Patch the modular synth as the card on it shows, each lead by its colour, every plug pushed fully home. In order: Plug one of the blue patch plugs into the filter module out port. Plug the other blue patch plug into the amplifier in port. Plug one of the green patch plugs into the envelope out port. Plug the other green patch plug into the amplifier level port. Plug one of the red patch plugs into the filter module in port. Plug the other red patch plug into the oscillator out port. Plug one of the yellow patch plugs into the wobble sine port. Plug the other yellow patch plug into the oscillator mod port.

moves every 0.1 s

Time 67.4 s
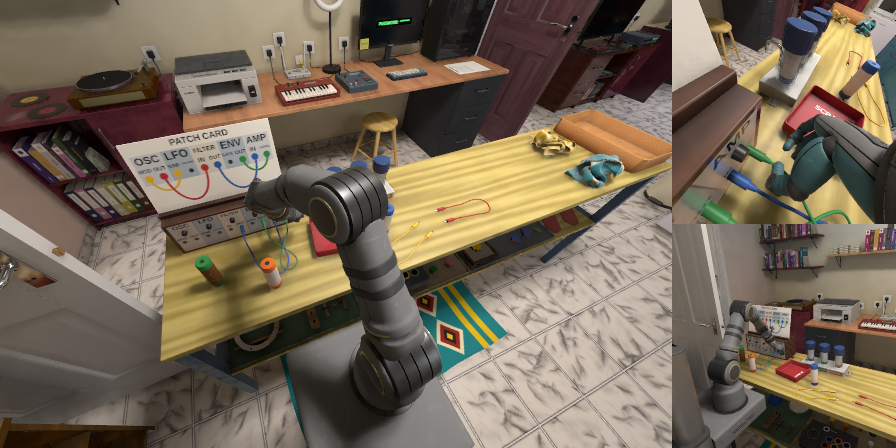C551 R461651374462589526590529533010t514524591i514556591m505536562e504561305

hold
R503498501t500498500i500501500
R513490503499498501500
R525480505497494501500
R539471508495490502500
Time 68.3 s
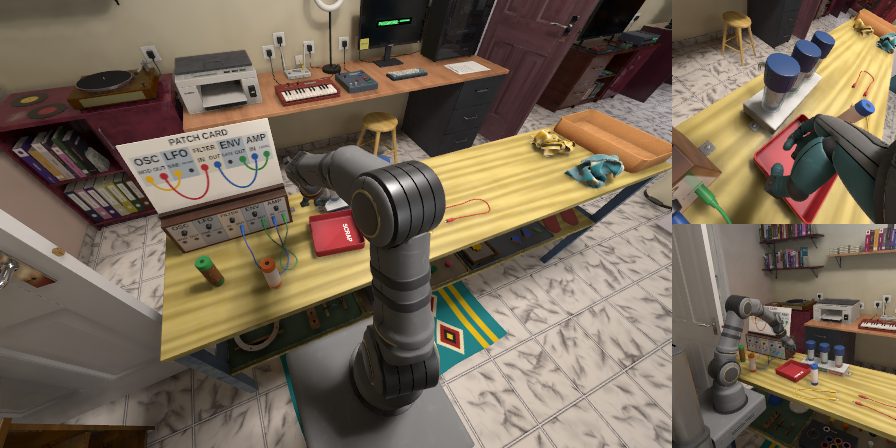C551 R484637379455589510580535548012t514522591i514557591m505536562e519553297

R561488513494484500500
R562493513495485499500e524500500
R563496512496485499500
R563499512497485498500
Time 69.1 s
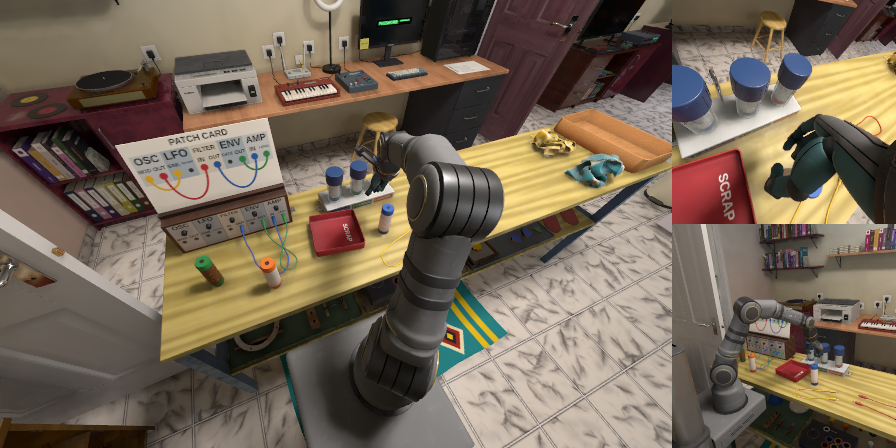C551 R530634387459590486558538572012t514522591i514557591m505536562e536555299

R562502511504486498500
R562503511505486498500
R562503511506487498500e533515506
R562505511507487498500e536518505
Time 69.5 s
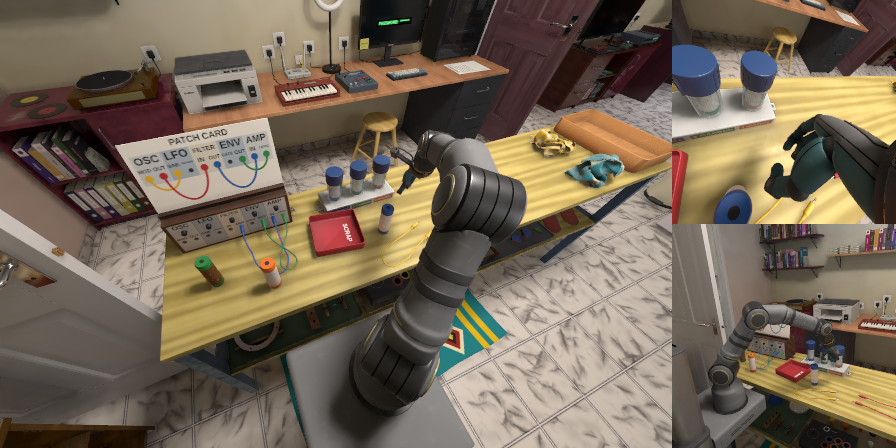C551 R554635391464592484545532583012t514522591i514557591m505536562e546559302

R561507510509487498500
R561512510510487499500
R559517510511487500500
R558523510511487501500
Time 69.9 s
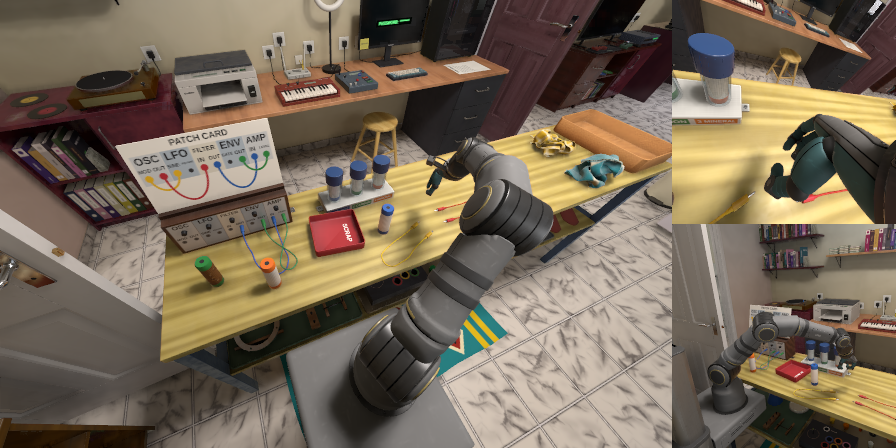C551 R577639394467594490531521593012t514522591i514557591m505536562e560569304

R555527509512487502500
R551532508512488503500
R546534508512488503500
R538533506510490503500
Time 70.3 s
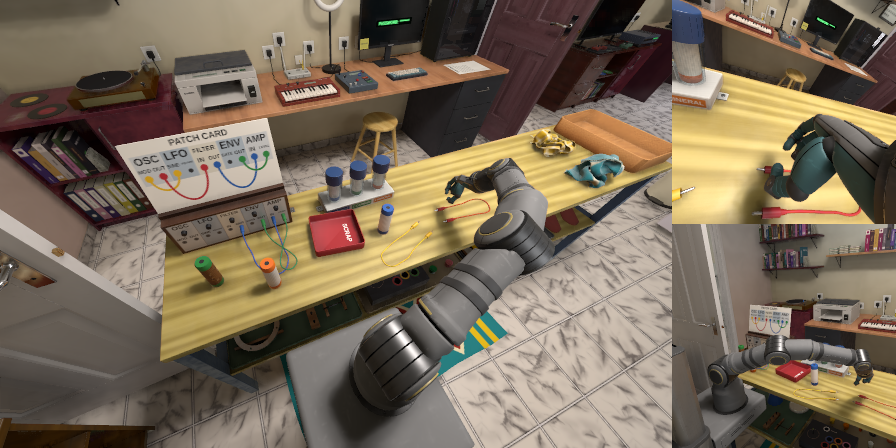C551 R596650398464593498515508599012t514522591i514557591m505536562e574588306

R529528505509492502500
R517518503505495501500
R507508501
hold
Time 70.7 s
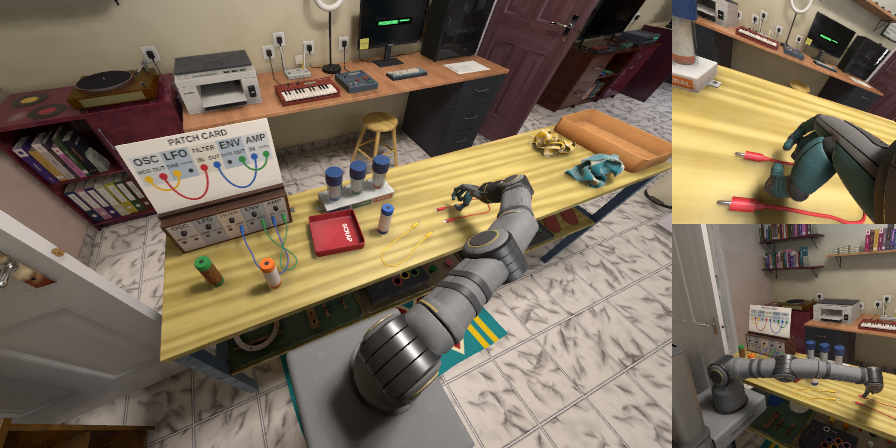C551 R604658399462593502507501600012t514522591i514557591m505536562e576604310

hold
hold
hold
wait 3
R498500500
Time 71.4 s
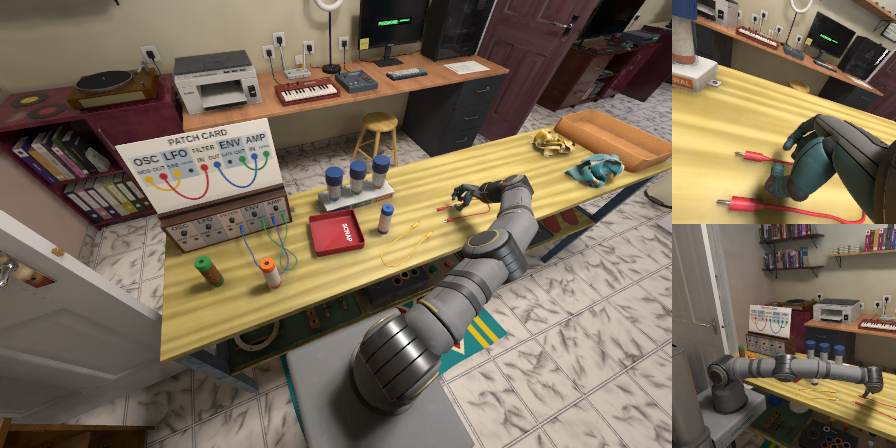C551 R604658399463593502507501600012t514522591i514557591m505536562e576603310

hold
hold
R500499501
hold
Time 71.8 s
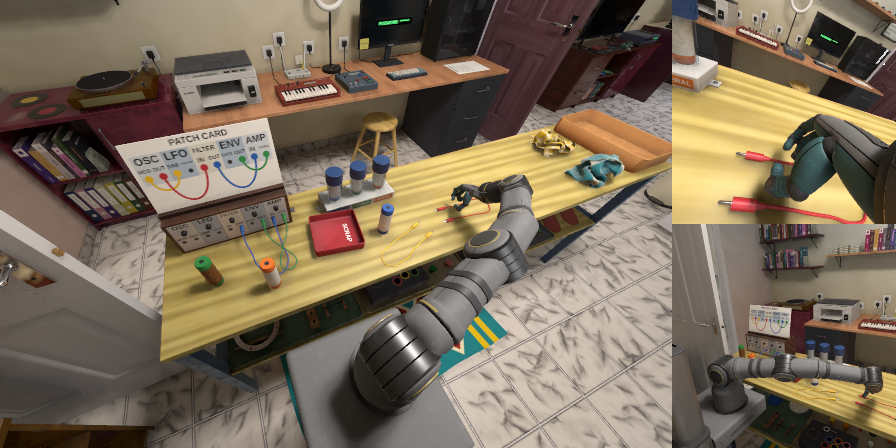C551 R604658399463593502507501600012t514522591i514557591m505536562e576603310

R496504502
R489512505
R484519507
R483522507
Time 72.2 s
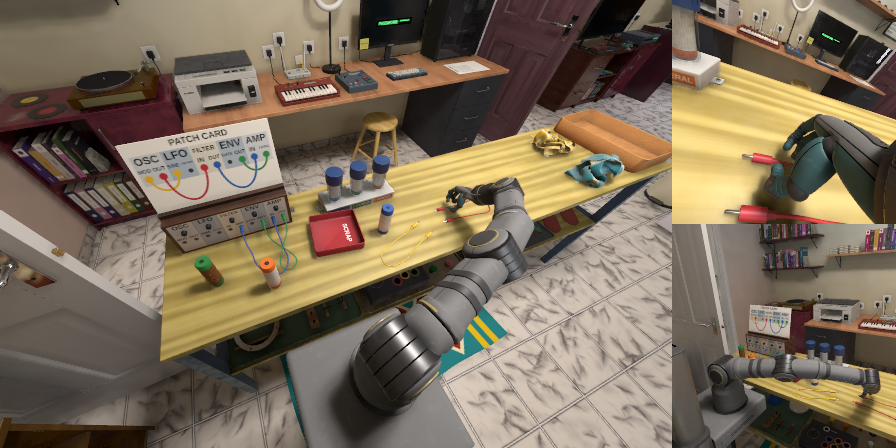C551 R600663401463593502507501600012t514522591i514557591m505536562e576603310

R486521504
R491517501
R495512500
hold
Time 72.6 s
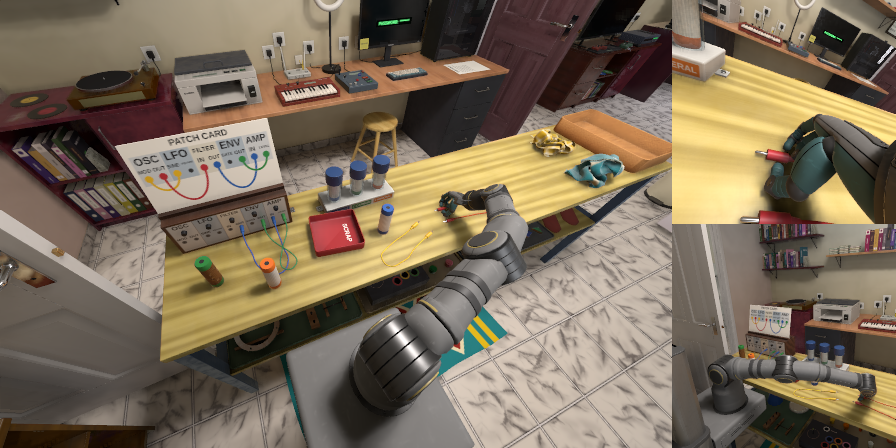C551 R597669401463593502507500600012t514522590i514557591m505536562e576604310

hold
Rt500503500i500498500
Rt500505500i500496500
hold
Ri500496501
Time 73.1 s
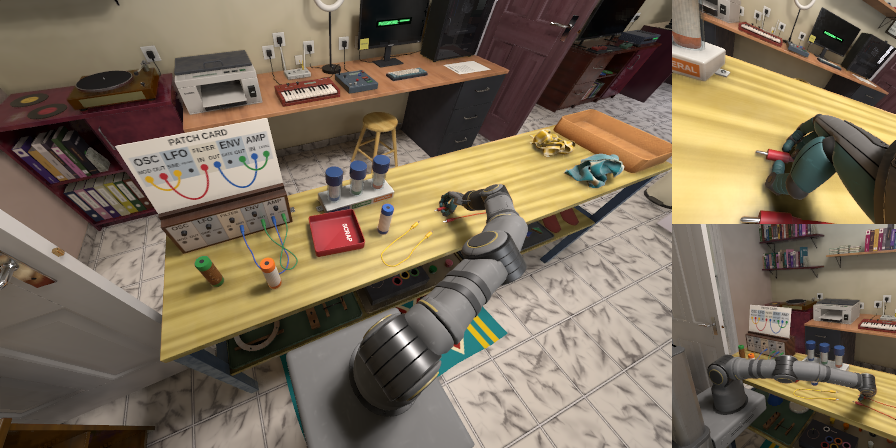C551 R597669402463593502507501600007t515525590i515553591m505536562e576604310

Ri500496501
Rt500502500i501496500
Rt500502500i501495500
Rt500498500i500499500
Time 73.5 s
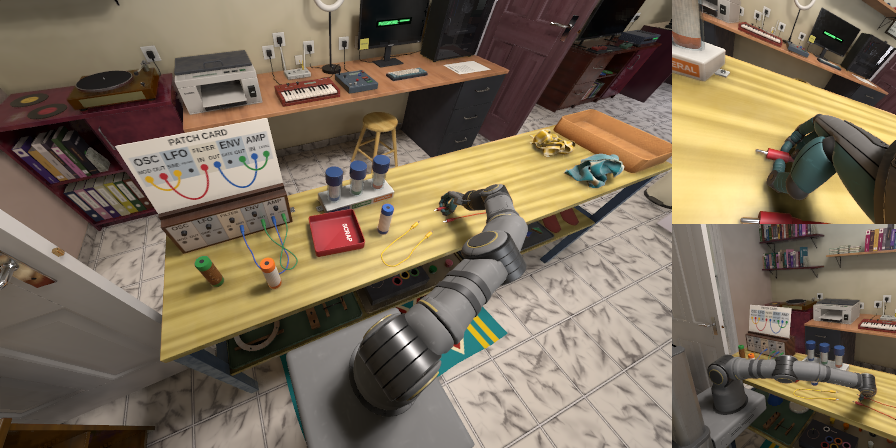C551 R597669402463593502507500600003t515527590i515550592m505536562e576604310

Rt500502499i500497498m500500499
R500501500500500500500t501505497i501494496m500500497
Rt501508496i501493496
R500499500i501494497m500500497
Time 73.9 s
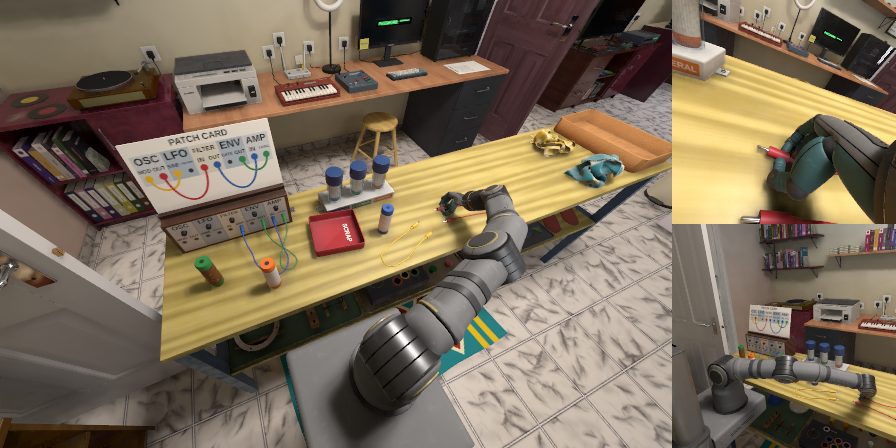C551 R597669401463593502507500600002t515528589i516548590m505536559e576604310

R499495500t500505499i501496499m500500497
R499486500t499503500i500498500
R500478500m500500497
R500471500t500503499
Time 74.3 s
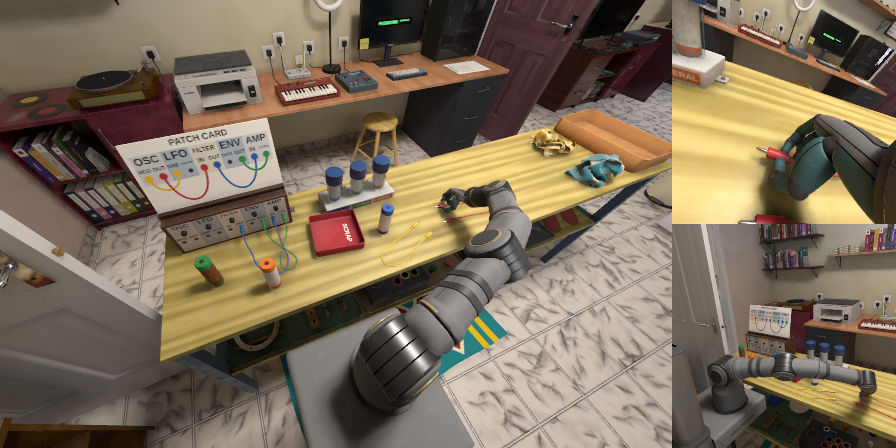C551 R597665401463593502507500600002t515528590i515549591m505536556e576602310

R500469500t501504499i501496499m500500498
R500477501
hold
Rm500501499
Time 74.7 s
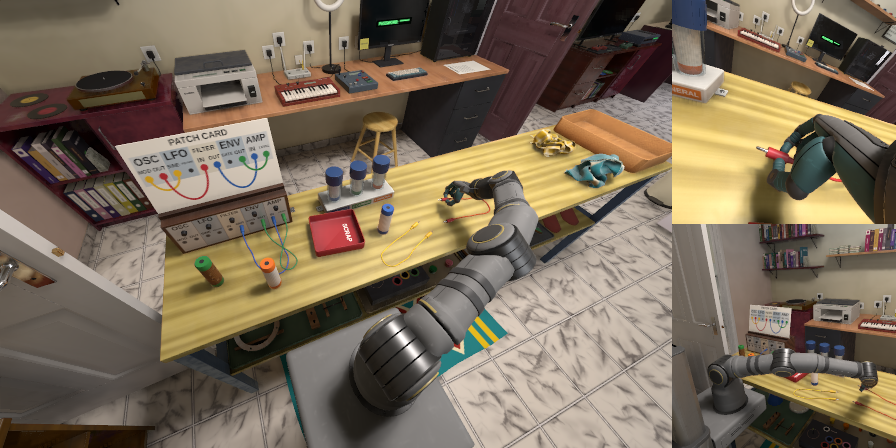C551 R597657402463593502507500600002t515528590i516548592m505537554e575597309

R499500500
hold
hold
R498491499500501501500t500505497i500495497
R497481497500502502500t501507496i501493496
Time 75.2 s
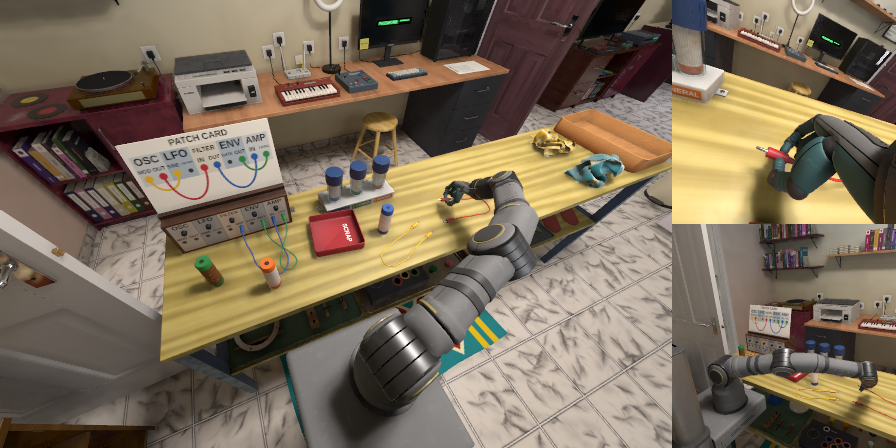C551 R597656401462593502507500600002t515528590i515548592m505537554e575597309

R496473496500503502500t500508496m500500499
R495471495500504502500
R494467495500504503500i501493497
R494462494501505503500t501507497e499476485
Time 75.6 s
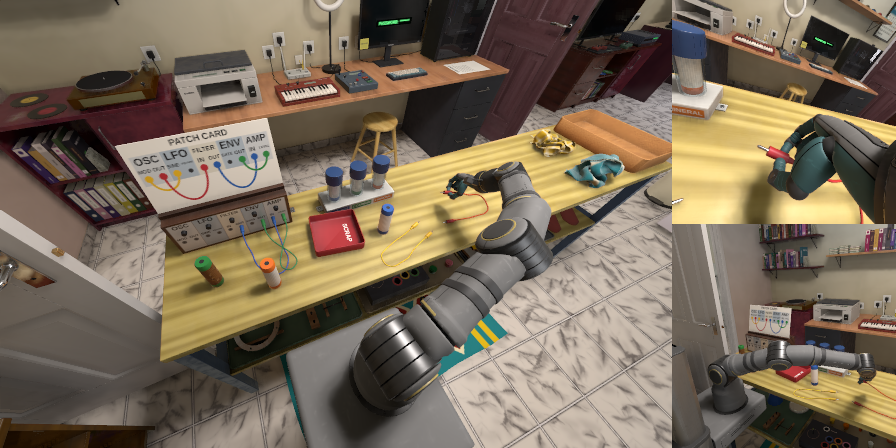C551 R595645400460591504512500599002t515528590i515548591m505537553e575588305

R493456494501505504500
R492451493501506504500
R491446492500506505500
R490442491501507505500
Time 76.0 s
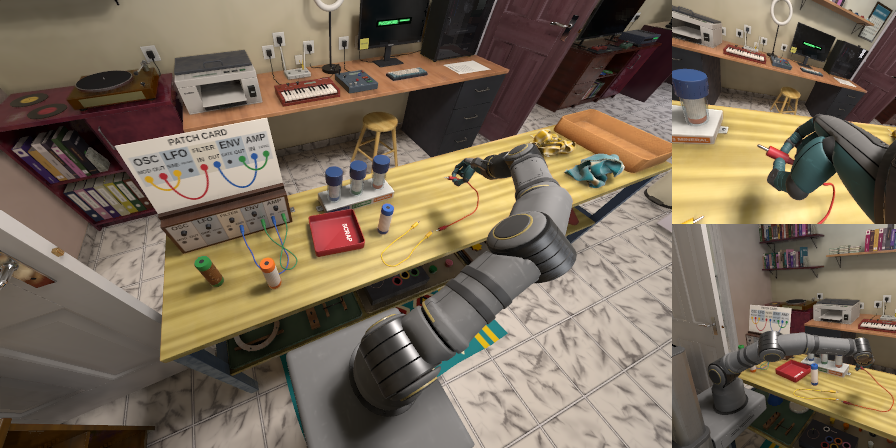C551 R592628397456589509519500598002t515528590i515548592m505537553e573578299

R490438490501507505500
R489437490501507505500
R489436490501508505500
R489437490501508505500
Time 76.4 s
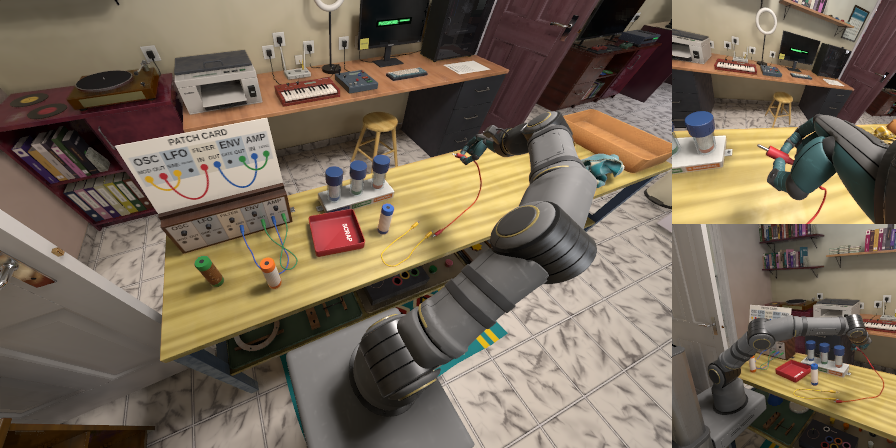C551 R588604394451586515529500596002t515528590i515548592m505537553e567567294

R489437490502508505500
R490437491502507505500
R490437491502507505500
R489437491502507505500
